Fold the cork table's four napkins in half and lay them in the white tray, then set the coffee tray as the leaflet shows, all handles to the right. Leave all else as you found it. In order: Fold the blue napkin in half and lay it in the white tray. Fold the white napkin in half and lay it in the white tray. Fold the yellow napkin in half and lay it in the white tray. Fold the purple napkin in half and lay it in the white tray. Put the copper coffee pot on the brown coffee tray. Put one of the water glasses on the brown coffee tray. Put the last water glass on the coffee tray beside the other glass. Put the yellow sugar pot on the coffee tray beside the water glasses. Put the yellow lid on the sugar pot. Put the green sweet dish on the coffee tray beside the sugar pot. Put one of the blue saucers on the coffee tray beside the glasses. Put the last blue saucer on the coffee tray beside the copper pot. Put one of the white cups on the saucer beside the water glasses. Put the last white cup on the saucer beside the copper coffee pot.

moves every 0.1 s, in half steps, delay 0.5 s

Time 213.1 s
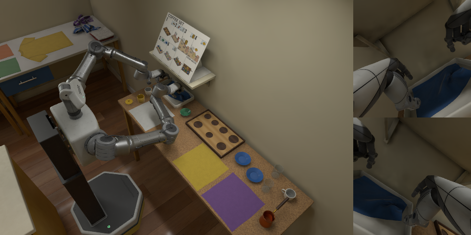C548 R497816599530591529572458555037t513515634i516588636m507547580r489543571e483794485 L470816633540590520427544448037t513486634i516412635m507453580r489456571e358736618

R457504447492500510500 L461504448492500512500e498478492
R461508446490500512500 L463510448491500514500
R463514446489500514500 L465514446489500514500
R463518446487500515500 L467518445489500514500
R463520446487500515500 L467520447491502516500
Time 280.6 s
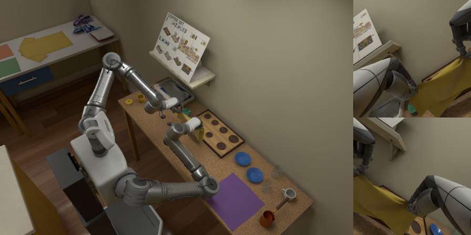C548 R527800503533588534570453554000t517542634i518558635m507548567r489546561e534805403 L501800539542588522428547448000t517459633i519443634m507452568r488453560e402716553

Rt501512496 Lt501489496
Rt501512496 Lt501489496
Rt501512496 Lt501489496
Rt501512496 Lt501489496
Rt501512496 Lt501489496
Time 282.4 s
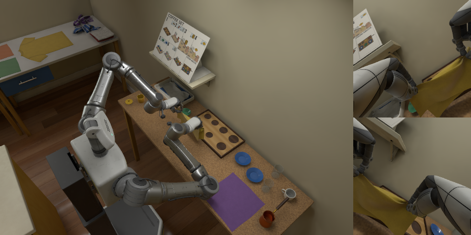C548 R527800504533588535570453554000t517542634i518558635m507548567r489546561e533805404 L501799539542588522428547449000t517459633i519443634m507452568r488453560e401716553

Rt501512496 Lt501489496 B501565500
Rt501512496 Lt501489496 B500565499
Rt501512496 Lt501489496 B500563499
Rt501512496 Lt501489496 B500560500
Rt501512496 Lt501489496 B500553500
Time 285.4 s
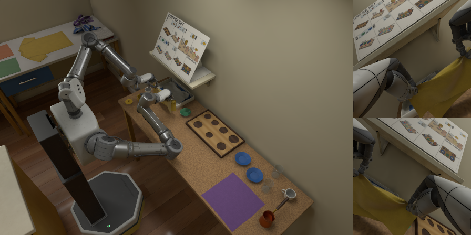C548 R483799566534588534570452554000t517542634i518558635m507548567r489546561e488804465 L457799602543588522429548449000t517459633i519443634m507452568r488453560e356716613

R508490529504500497500t501512496 L506490529504500497500t501489496
R506490529504500497500t501512496e498486519 L506490529t501489496
R504492530504500497500t501512496 L503492528502500498500t501489496
R499496529t501512496 L499494529501500496500t501489496
R498496529502500498500t501512496 L496498531t501489496
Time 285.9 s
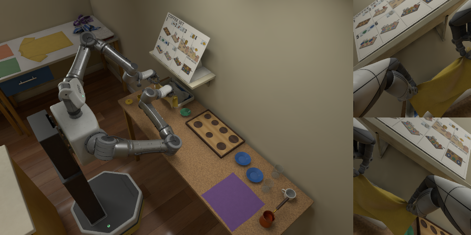C548 R485797575535587535569451553000t517542634i518558635m507548567r489546561e487802470 L460797610545587523429550450000t517459633i519443634m507452568r488453560e353717614

R496496529502500498500t501512496 L496498531502500498500t501489496
R496498529504498497500t501512496 L496496531t501489496e496504501
R498498529t501512496 L496496529502500498500t501489496e496504501
R499498529502500498500t501512496 L499496529t501489496
R502500530t501512496 L501500528502500498500t501489496
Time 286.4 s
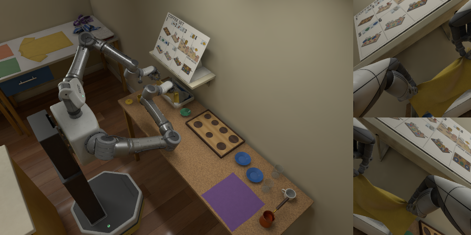C548 R487795583537585537568448552000t517542634i518558635m507548567r489546561e485799476 L461795619547585524431552450000t517459633i519443634m507452568r488453560e350718615

R507504527502500500500t501512496 L507506527t501489496
R514510520t501512496 L514510522t501489496
R517516513t501512496e498498502 L515516513t501489496
R511518506500500500500t501512496 L509518504500498502500t501489496
R502516500t501512496 L504516501t501489496
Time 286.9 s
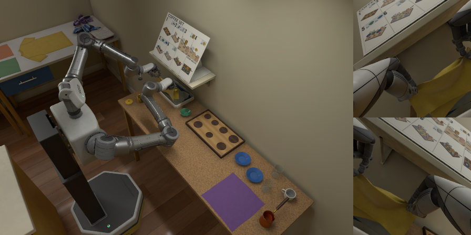C548 R487795593539584538567446552000t517542634i518558635m507548567r489546561e483798483 L461795628548584525431554451000t517459633i519443634m507452568r488453560e346719616

R500514498500500502500t501512496 L502512498t501489496
R500508498t501512496 L499508496t501489496
Rt501512496 L499502496t501489496
Rt501512496 Lt501489496
Rt501512496 Lt501489496
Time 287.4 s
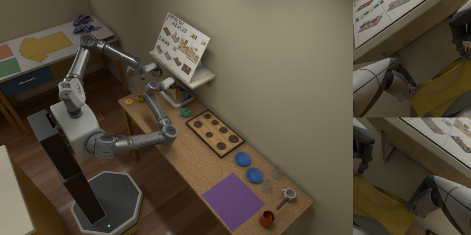C548 R490799598538584538567447552000t517542634i518558635m507548567r489546561e481797485 L464799633547584525431553451000t517459633i519443634m507452568r488453560e349722617

Rt501512496 Lt501489496
Rt501512496 Lt501489496
Rt501512496 Lt501489496
Rt501512496 Lt501489496
Rt501512496 Lt501489496
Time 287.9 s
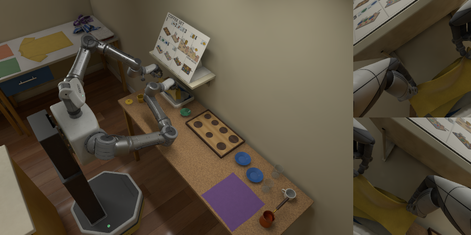C548 R490801598538585538567447551000t517542634i518558635m507548567r489546561e481799485 L464801633547584526432553450000t517459633i519443634m507452568r488453560e350723617

Rt501512496 Lt501489496
Rt501512496 Lt501489496
Rt501512496 Lt501489496
Rt501512496 Lt501489496
Rt501512496 Lt501489496
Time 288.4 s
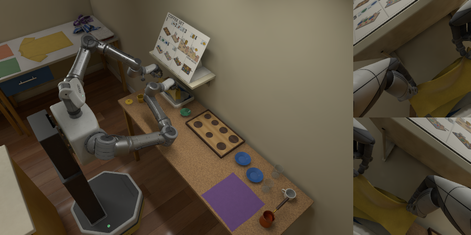C548 R490801598538585538567447551000t517542634i518558635m507548567r489546561e481799485 L464801633547584526432554451000t517459633i519443634m507452568r488453560e350723617

Rt501512496 Lt501489496
R500498500t501512496 L498498500498502502500t501489496
R498498502t501512496 L496498503t501489496
R495498505498500500500t501512496 L493498507t501489496
R493500507t501512496 L490498510t501489496
R492500512t501512496 L490502512498500502500t501489496
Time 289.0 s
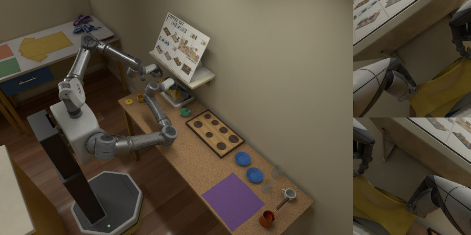C548 R490801598538585538567447551000t517542634i518558635m507548567r489546561e481799485 L464801633547584526432554451000t517459633i519443634m507452568r488453560e350723617

R494500513500500502500t501512496 L492508512t501489496
R498502511t501512496 L497510507t501489496
R499508506t501512496 L502514502t501489496
R503512504t501512496 L510514498t501489496
R506512501t501512496 L514512499500500500500t501489496
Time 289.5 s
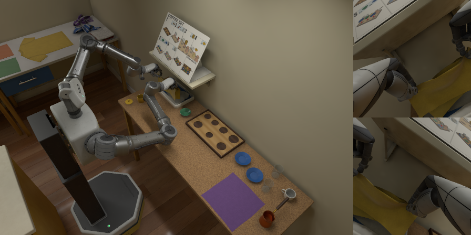C548 R489802600537585537568448552000t517542634i518558635m507548567r489546561e480799487 L462802635547585524430552451000t517459633i519443634m507452568r488453560e349723618

R510510498500498500500t501512496 L514512499t501489496
R512510498t501512496 L514512499t501489496
R511510496t501512496 L514510499500500502500t501489496
R511510496t501512496 L514512497t501489496
R511510494500500502500t501512496 L509512492t501489496
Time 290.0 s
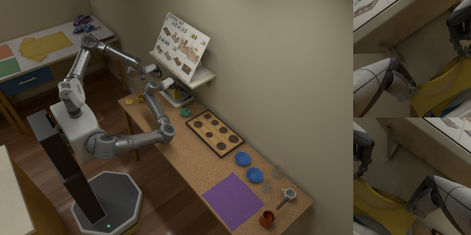C548 R489804603537585537568448552000t517542634i518558635m507548567r489546561e478799489 L463805637546586524430551450000t517459633i519443634m507452568r488453560e350725618

R509510492498500502500t501512496 L504514489500500500500t501489496e520508498
R506510491t501512496 L500514488498500500500t501489496e516508499
R504512489t501512496e505500495 L495514487t501489496
R500510490t501512496 L491512487t501489496
R498508492500500502500t501512496 L492508489500500502500t501489496
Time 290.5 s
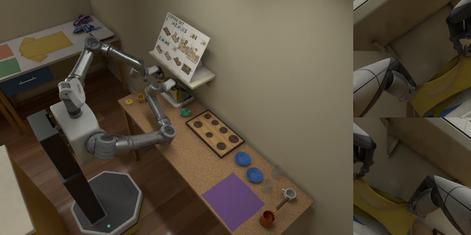C548 R492807603536586537568449553000t517542634i518558635m507548567r489546561e478800487 L467810637545586523429550450000t517459633i519443634m507452568r488453560e354728618

R499506494498500502500t501512496 L494506491t501489496
R499504494t501512496 L497504493t501489496
Rt501512496 L497502494t501489496
Rt501512496 Lt501489496
Rt501512496 Lt501489496
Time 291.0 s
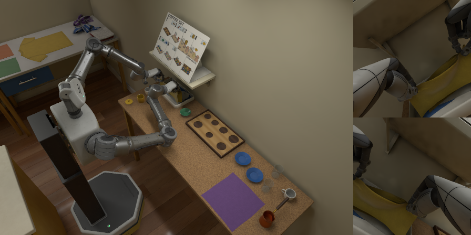C548 R493811601535586536568450553000t517542634i518558635m507548567r489546561e480801485 L466814635544587522429549450000t517459633i519443634m507452568r488453560e356730619

Rt501512496 Lt501489496
Rt501512496 Lt501489496
R502502498t501512496 L502498500t501489496
R502506498t501512496 L504498501t501489496
R504510501500502500500t501512496 L509500504t501489496
R507512505t501512496 L514500509500498500500t501489496
R512512508t501512496 L516502511t501489496
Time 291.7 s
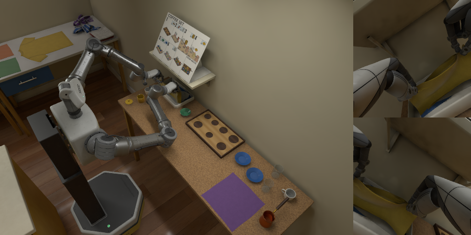C548 R493812600535587535569451554000t517542634i518558635m507548567r489546561e479802485 L465815634544587523429549450000t517459633i519443634m507452568r488453560e356730619

R516508509t501512496 L518502511t501489496
R518506511500500502500t501512496 L518502511t501489496
R518506511t501512496 L517504513500500500500t501489496
R516508511t501512495 L517506513t501489496
R516508511t501512495 L518508511498500500500t501489496
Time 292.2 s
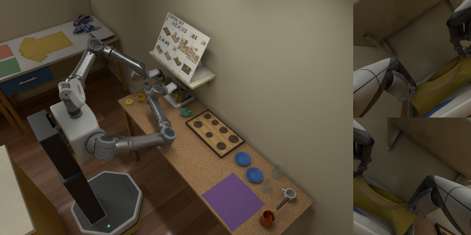C548 R494815602535587535569451553000t517542634i518558635m507548567r489546561e479803485 L468815636544587523429549449000t517459633i519443634m507452568r488453560e358731618

R516510509500500500500t501512496 L516508511t501489496
R516512509t501512496 L516510509t501489496
R514512509500500502500t501512496 L516510509500500502500t501489496
R514512509t501512496 L516512511t501489496
R516512509t501512496e496492511 L514512509t501489496
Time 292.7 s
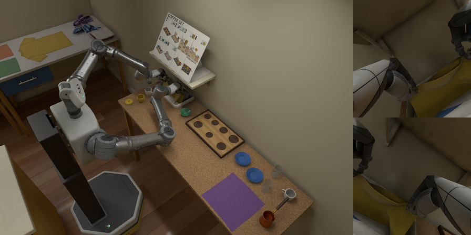C548 R499818605534587535570452553000t517542634i518558635m507548567r489546561e478802487 L473818640543587522429548449000t517459633i519443634m507452568r488453560e362733618

R516514509500500500500t501512496 L512514510t501489496
R514514508t501512496 L514514509500500500500t501489496
R512516508t501512496 L513516506t501489496
R514516508498500502500t501512496 L511516506t501489496
R511516506t501512496 L512516508500500502500t501489496e518528499
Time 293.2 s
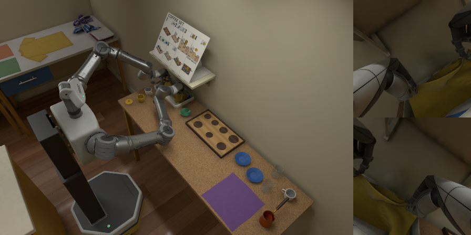C548 R504822609533588534570453553000t517542634i518558635m507548567r489546561e476802489 L478821643542588521428547449000t517459633i519443634m507452568r488453560e368736617

R509514506t501512496 L511514506t501489496
R509512504t501512496 L509512504t501489496
R509508502t501512496 L507508505t501489496
R506506501t501512496 L504506501t501489496
R502502500t501512496 L502502500t501489496
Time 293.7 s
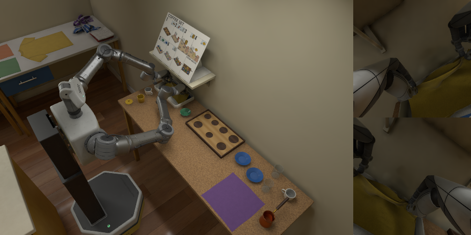C548 R508827612532589533571454554000t517542634i518558635m507548567r489546561e475801492 L482826646542588521428546449000t517459633i519443634m507452568r488453560e372740616

R500500498t501512496 Lt501489496
Rt501512496 L500498498498500500500t501489496
Rt501512496 Lt501489496
Rt501512496 Lt501489496
Rt501512496 Lt501489496
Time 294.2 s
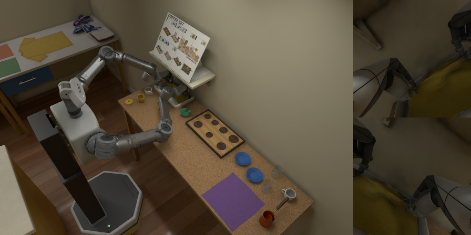C548 R510830614532589533571454554000t517542634i518558635m507548567r489546561e473802494 L484830648541589521427546448000t517459633i519443634m507452568r488453560e374744616

Rt501510496i502489496m500500501 Lt501491497i501508497m500500501r500501501
Rt499502498i500498498m500500502r500499504 Lt499498499i499500500m500500502r501502504
Rt499492500i499509500m500499506r500497507 Lt498507500i498490501m500501508r501503508
Rt498488501i498513501m500499510r500499506 Lt498511501i498486502m500503508r500500507
Ri498513502r500499506 Li498488501m500501508r500501506
Ri499506501m499500505r500500505 Lm500500505r500501504
Rm499500502
Rm500500502r500500501
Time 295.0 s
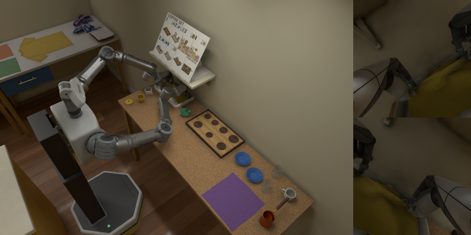C548 R510830614532589533571454554000t517542633i518558634m507548568r489546562e473802494 L484830648541589520427545448000t517459633i518443634m507452569r489454562e375744616

hold
hold
R502496498
R504496499 L502496500
R507494503 L507494503502498500500
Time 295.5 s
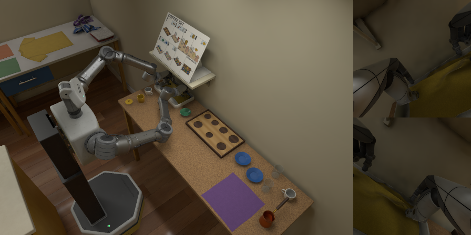C548 R510830614532589533571454554013t515530634i516571636m507547580r489544571e473802494 L484830648541589520427545448013t515470634i516429635m507453580r489457571e375744616

R507492505500498500500 L509490504
R507486505 L509486502502500500500
R504480501 L504482501504500497500
R500478498502500498500 L500478498
R497478494504500497500 L497478494502500498500
R494480491504500497500 L495478493504502497500
R494480489504500497500 L492480491503500495500
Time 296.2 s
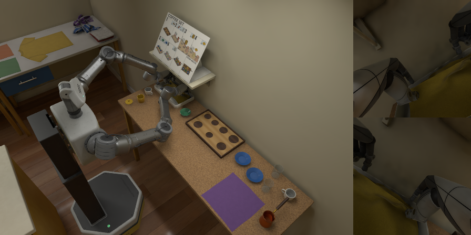C548 R511829615532589533571454554013t515530634i516571636m507547580r489544571e472801495 L485829649541589521428545448013t515470634i516429635m507453580r489457571e376744615

R492480491504500497500 L490480490
R492482491502500498500 L492480489502500498500
R492482489502500498500 L492482491
R492484491502500498500e506494499 L492486491502500498500
R495488493502500498500 L494488491
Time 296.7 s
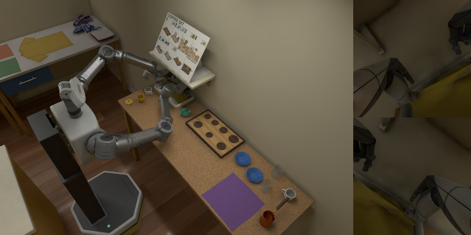C548 R512824615533588535570452554013t515530634i516571636m507547580r489544571e473800494 L486824649543587523429548449013t515470634i516429635m507453580r489457571e374742616

R495490495 L495490495502500498500
R497492494 L497492496
L497496496
hold
hold
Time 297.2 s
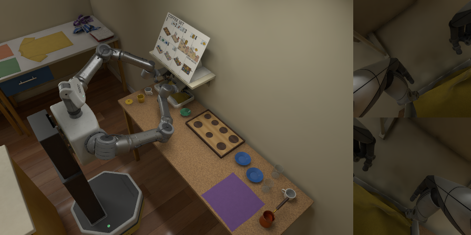C548 R510820613535586536568450553013t515530634i516571636m507547580r489544571e475799492 L484820648545586524430551450013t515470634i516429635m507453580r489457571e370740617

R491494487i500501500 L491496485500500502500t500502500i500498500
R481492475498500500500t499496500i500504500 L481492475498500502500t499505500i500495500
R472490463498500502500t499493500i500507500 L473488465496500503500t499508500i500492500
R465488456497500505500t499490500i500510500 L465486456497500505500t498510500i500490500
R460486451t498489500i500511500e513506473 L459488449497502505500t498511500i500489500e481474498
